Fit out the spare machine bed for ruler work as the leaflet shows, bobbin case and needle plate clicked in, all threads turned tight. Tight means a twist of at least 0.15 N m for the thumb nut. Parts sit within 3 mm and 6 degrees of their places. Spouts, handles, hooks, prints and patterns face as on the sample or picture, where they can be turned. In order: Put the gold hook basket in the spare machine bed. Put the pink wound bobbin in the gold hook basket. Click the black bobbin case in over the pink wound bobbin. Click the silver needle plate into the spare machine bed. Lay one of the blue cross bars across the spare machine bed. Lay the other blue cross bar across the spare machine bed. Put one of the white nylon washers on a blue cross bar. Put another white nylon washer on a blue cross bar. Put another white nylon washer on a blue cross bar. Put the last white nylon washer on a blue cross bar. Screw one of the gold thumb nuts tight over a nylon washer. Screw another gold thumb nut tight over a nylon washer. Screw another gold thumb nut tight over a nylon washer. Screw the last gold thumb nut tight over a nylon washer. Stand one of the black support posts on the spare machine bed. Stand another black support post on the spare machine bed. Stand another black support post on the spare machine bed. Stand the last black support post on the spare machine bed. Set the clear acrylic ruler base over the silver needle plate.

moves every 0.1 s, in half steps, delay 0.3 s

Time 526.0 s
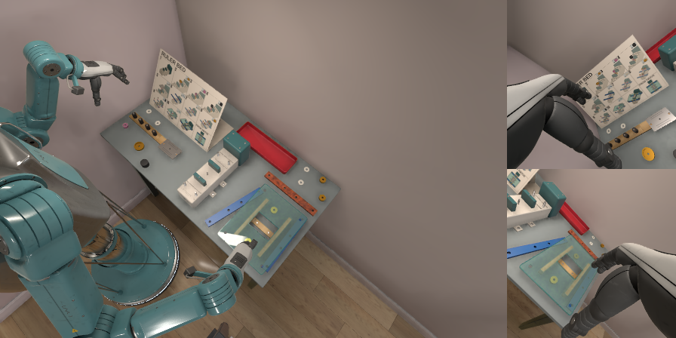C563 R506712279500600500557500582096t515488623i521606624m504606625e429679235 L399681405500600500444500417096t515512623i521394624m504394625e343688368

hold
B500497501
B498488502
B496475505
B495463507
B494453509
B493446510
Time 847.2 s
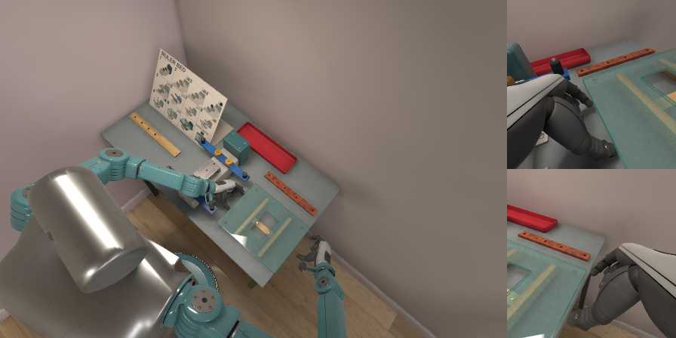C563 R569753299461586533565501576047t515504625i515589625m506543575e551673209 L502769346539586467435500424047t515496625i515411626m506457574e396721359

hold
R500500503
R497500506500498500500
R492500509500494500500
R487500515500492500500
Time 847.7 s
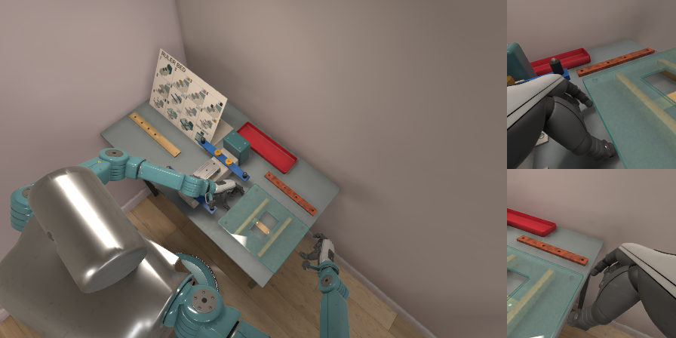C563 R570750299461586533565500576047t515504625i515589625m506543575e550672208 L502769346539586467435500424047t515496625i515411626m506457574e396721359

R481500524500490500500
R475500531500488500500
R469500534500486500500
R463500534501484501500
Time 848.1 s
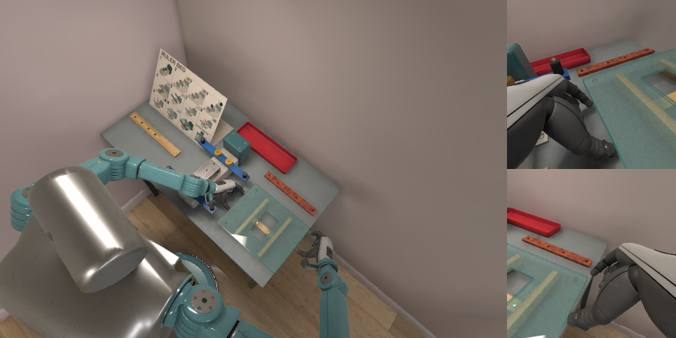C563 R568750302460586532562500578047t515504625i515589625m506543575e551673209 L502769346539586467435500424047t515496625i515411626m506457574e396721359

R458500537501482501500
R455500540503482503500
R454502539503484503500e507522525
R454502536504484504500e504526520
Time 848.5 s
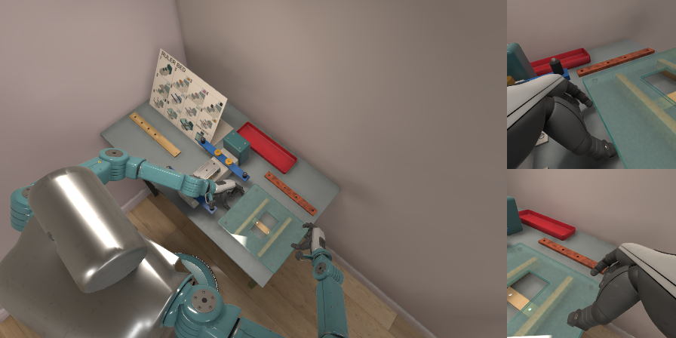C563 R562751308456586527553500585047t515504625i515589625m506543575e553676213 L502769346539586467435500424047t515496625i515411626m506457574e396721359

R453504533506486505500e498548511
R459502527506490505500e493554505
R461504522506492505500e489556498
R472502515506496505500e486552495
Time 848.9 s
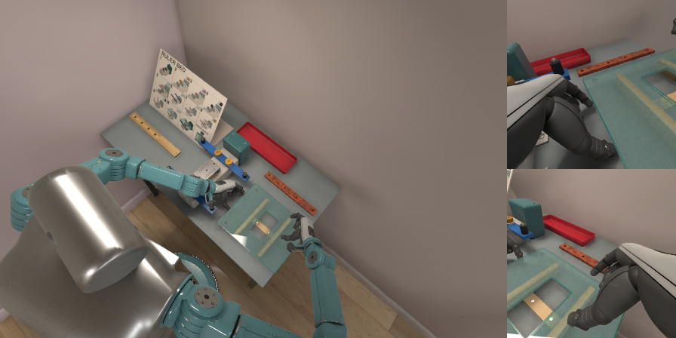C563 R550751317450584524541499591047t515504625i515589625m506543575e555682219 L502769347539586467435500424047t515496625i515411626m506457574e396721359

R482502508507500504500e483546489
R493504499506502503500e479544484
R504504490503506503500e475542477
R513506480501510501500e472538472
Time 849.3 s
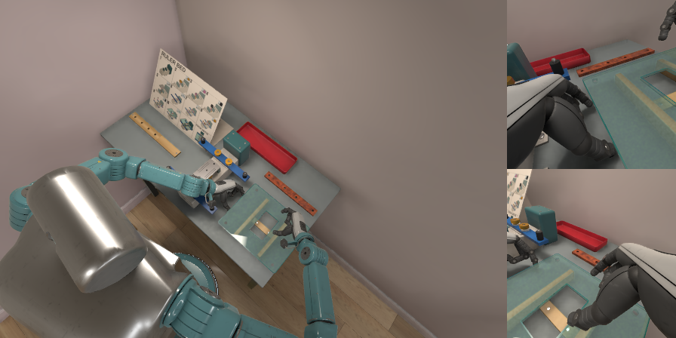C563 R544751320447581525538497592047t515504625i515589625m506543575e553691218 L502769346539586467435500424047t515496625i515411626m506457574e396721359

R523506472500514500500e469532466
R530508465499514499500e467528465
R535510459497516497500e467522465
R539510451496518496500e467516462
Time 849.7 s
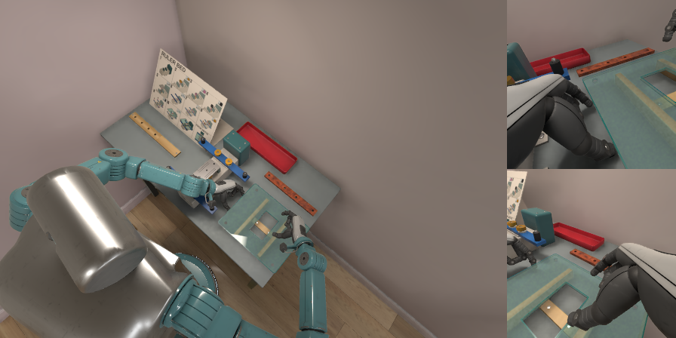C563 R546753317447580530544496589047t515504625i515589625m506543575e546701212 L502769346539586467435500424047t515496625i515411626m506457574e396721359

R539508449493518496500e469510463
R537508447493516496500e472504466
R536506449493514496500e474500469
R532506453493512496500
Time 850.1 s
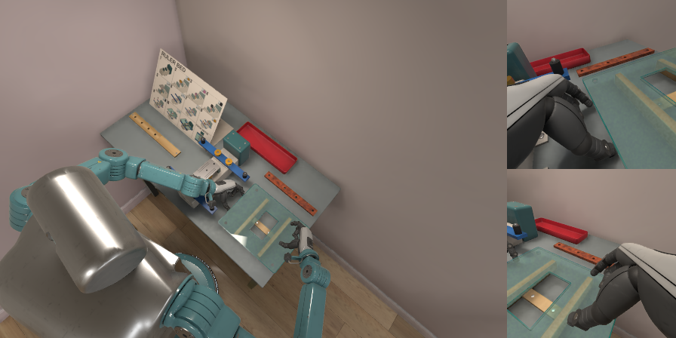C563 R553755309452581533554497584047t515504625i515589625m506543575e541705206 L502769346539586467435500424047t515496625i515411626m506457574e396721359

R526504459494512495500
R520502467496510496500
R513500477497506497500
R508500488
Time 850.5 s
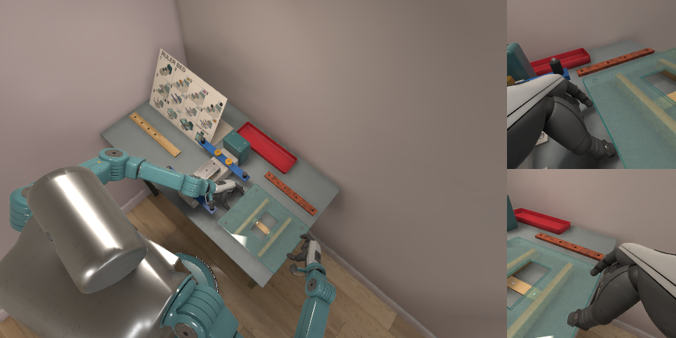C563 R561756297459585534563499578047t515504625i515589625m506543575e534705198 L502769346539586467435500424047t515496625i515411626m506457574e396721359

R504502496
hold
hold
R499502501
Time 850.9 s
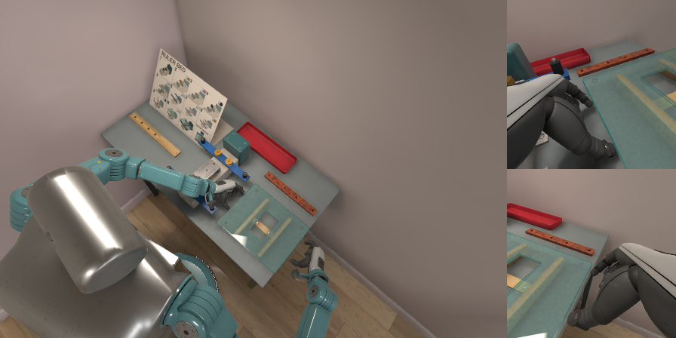C563 R563756294461586534565500576047t515504625i515589625m506543575e532705196 L502769346539586467435500424047t515496625i515411626m506457574e396721359

R497510503497500500500 L500500500499500501500
R497520503 L500502500
R497530503
R496538502 L499502499
R497538503 L499502499
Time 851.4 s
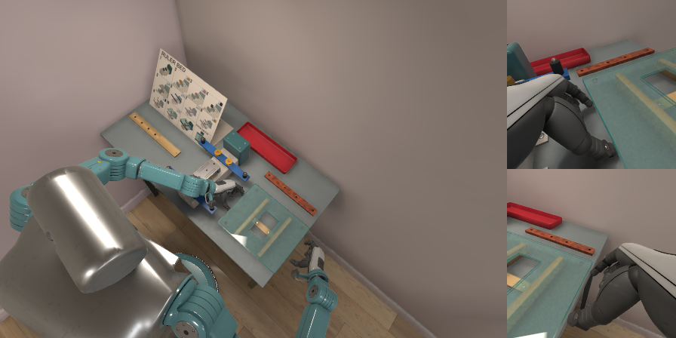C563 R563758294461586533565500576047t515504625i515589625m506543575e533705197 L502769346539586466435499424047t515496625i515411626m506457574e396721359

R497534503
R497528503 L501502501
R496524502
R496518504 L500502500
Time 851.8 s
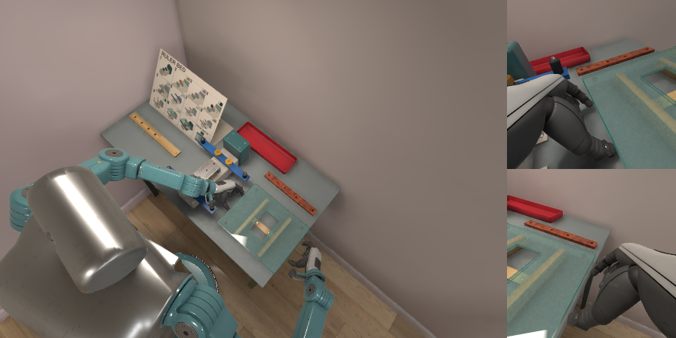C563 R562764295461586533565501576047t515504625i515589625m506543575e532708198 L502770346539586466435499424047t515496625i515411626m506457574e396721359

R493512505
R493504507 L501500499
R490502508 L503500497
R490500508 L505500494
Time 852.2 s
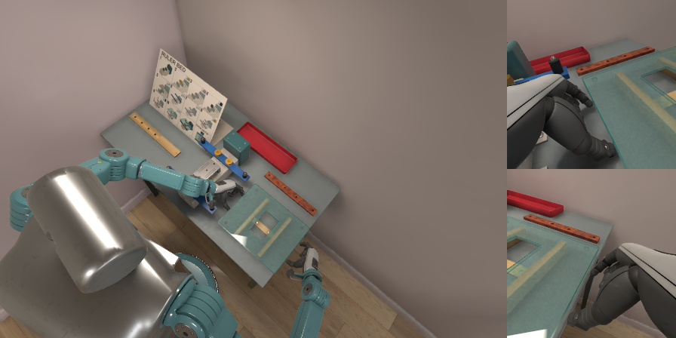C563 R562769295461586533565501576047t515504625i515589625m506543575e532710199 L502770346539586466435499424047t515496625i515411626m506457574e396721358

R492500506 L507500495
R495500506 L508500494t500501500
R495500506 L507498493t501500500i500501500m500500499
R492500506t502500499 L508498491499502499500m500500498
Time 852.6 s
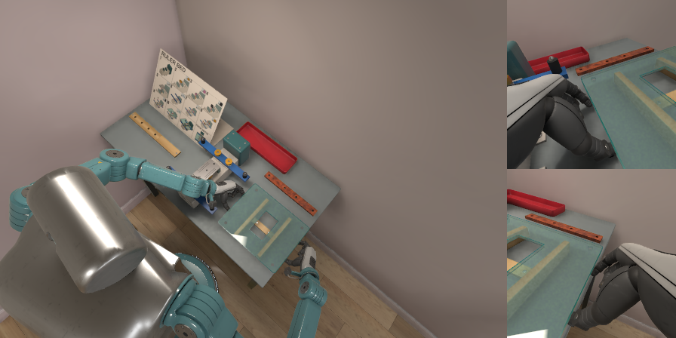C563 R560770297461586533565501576047t514504625i515590625m506543575e532711200 L503770346539586466435499424047t515496625i515411626m506457574e397721358

Rt503500499i501499500 L508498491
R493500505i502499500
Rt504499500
Rt505499500
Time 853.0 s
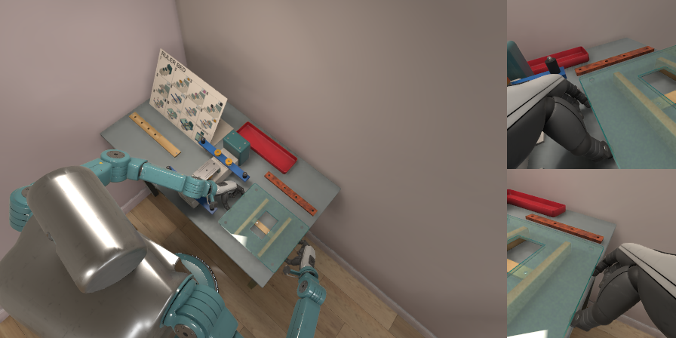C563 R559770297461586533565500576047t513505624i514590625m506543575e532711200 L504770346538586466435499424047t512496625i513411625m506457573e398721358

Ri503499501
Rt506499501
R493498505t506500501 L507496490
R489498506i503500500 L509496487
hold
Rt506500500 L509496487
R492500506i504499501 L509496487
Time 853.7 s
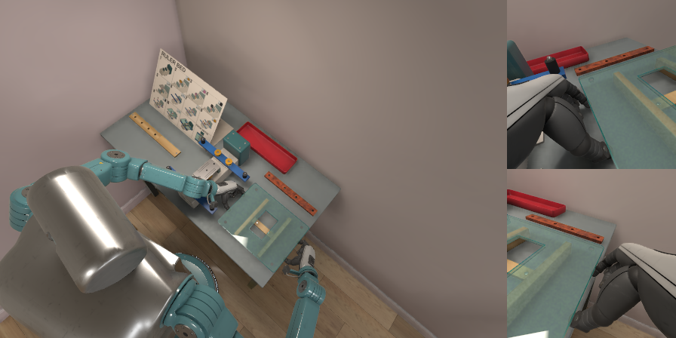C563 R559770298461586533565500576047t514504624i514589625m506543575e532711200 L504771346538586467435499424047t511496625i513411625m506457572e398721358

Rt507500501
hold
R490498505 L509494487
R490484505t507501500 L509480487
R492466506 L509462487
R492446506i504499500 L509440487
R489430506t507501500 L509426487e511470521
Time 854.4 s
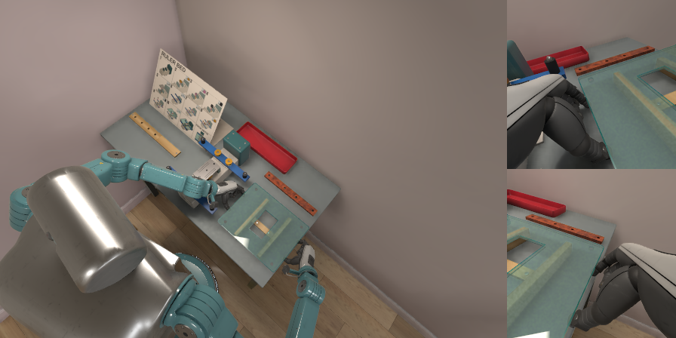C563 R559770298461586533566500575048t514503625i515589626m506543575e532711200 L504770346538586467436499423047t510496624i512411625m506457572e398721357

R486422509 L507416490e510464525
R481422515 L500418494e504464525
R467430527 L485426508e487466526
R452440538 L470436518e472466528
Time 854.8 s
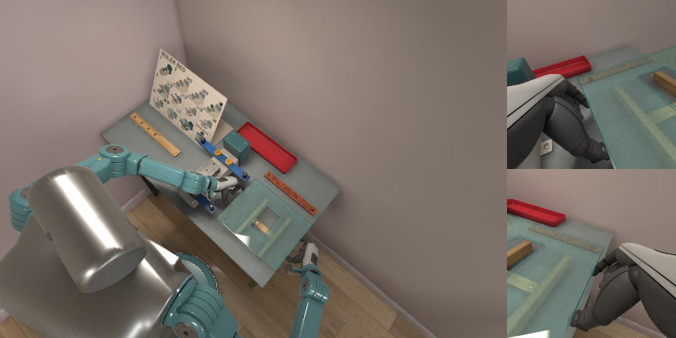C563 R559756298462586533566500575047t515504624i515589625m506543575e533706198 L504756346539586467436499423047t509496624i512411625m506457572e398716362

R440454548t508501500 L457452529
R435470554i503499501 L452468535
R429484557 L449482538
R428492559t507501500 L448490539
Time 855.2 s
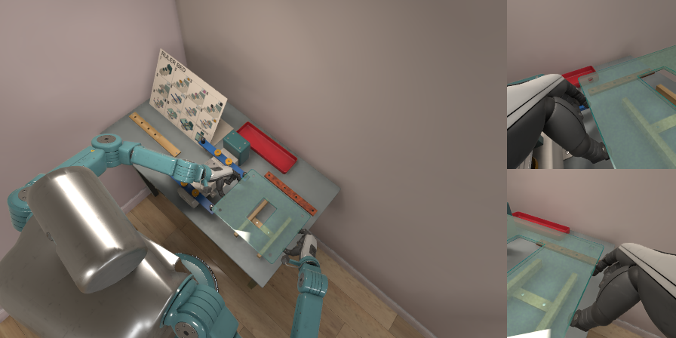C563 R553745303462586533566500575047t515504624i515589625m506543575e535704198 L498745351539586467436499423047t509496624i512411625m506457572e394711366

R426496557 L445494539e437478513
R426496557 L445496539e438476509
R429498557t506501500 L448496539e439476504
R429498557 L447496538
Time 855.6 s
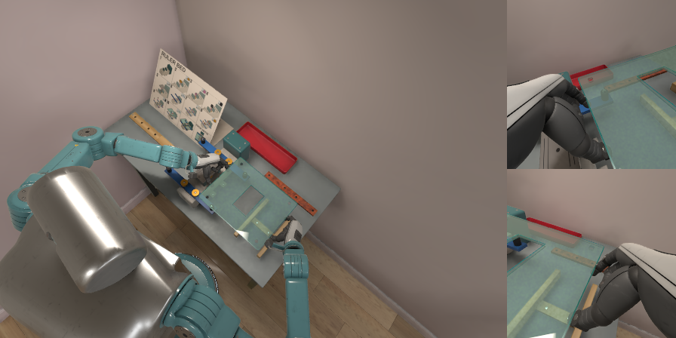C563 R539742315462586533566501575047t515504624i515590626m506543575e541706207 L484742363539586467436499423047t509496624i512410625m506457572e377705371

R426498557 L445496539
R426498557t505501500 L447496541
R428498559501498501500 L447496541
R428498559 L447496541
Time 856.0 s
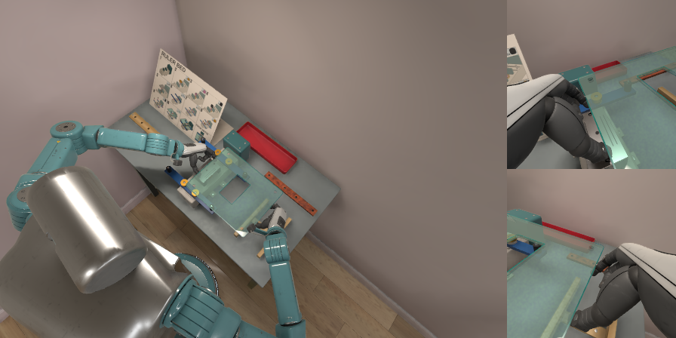C563 R528742324462586533566501575047t515504624i515590626m506543575e542713217 L473742372539586467436499423047t510496624i512410625m506457572e366702371

R426500557t504501501i502498500 L447500541
R426504557 L448502542
R429510554 L451508539
R436514550 L456514533e471484493
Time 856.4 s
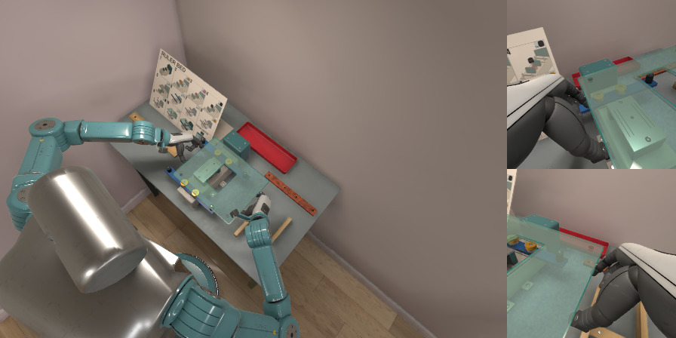C563 R515742335462586533566500575047t514505624i515590626m506543575e537726232 L459742383539586467436499423047t510496624i512410625m506457572e354697370

R449518538 L470520521
R466520526 L485518511
R479514514 L499512499
Ri503499500
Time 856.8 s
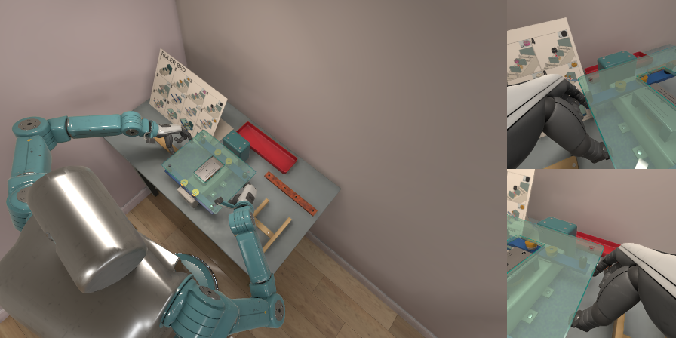C563 R502745346462586533566501575047t513504624i515589625m506543575e528735248 L447745393539586467436499423047t510496624i512410625m506457572e344693367

hold
Rt505502500i504499500
Ri504500501
R490500502 L511498488
R490502499503498500500 L512500484501504499500
R491508498 L512506484
